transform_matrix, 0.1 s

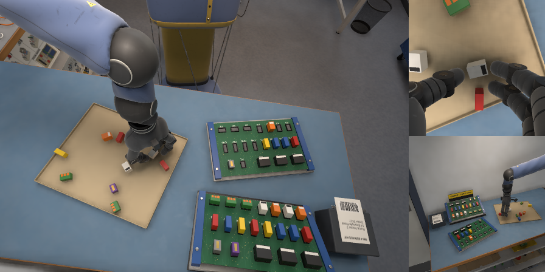R 743 -187 44, 0 -1 -100, -52 86 -1, 33, tips 0 -29 177, 15 27 178, -15 27 178. Camera 986 -111 657, -42 13 -90, 12 99 9
matrix: -0.857 -0.516 0.001 0.743 -0.516 0.857 -0.006 -0.187 0.003 -0.006 -1.000 0.044; gripper: 0.033; thumb: 0.000 -0.029 0.177; index: 0.015 0.027 0.178; middle: -0.015 0.027 0.178

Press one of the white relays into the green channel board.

matrix: -0.857 -0.516 0.002 0.744 -0.516 0.857 -0.005 -0.187 0.000 -0.006 -1.000 0.037; gripper: 0.029; thumb: 0.000 -0.027 0.177; index: 0.015 0.026 0.178; middle: -0.015 0.025 0.178
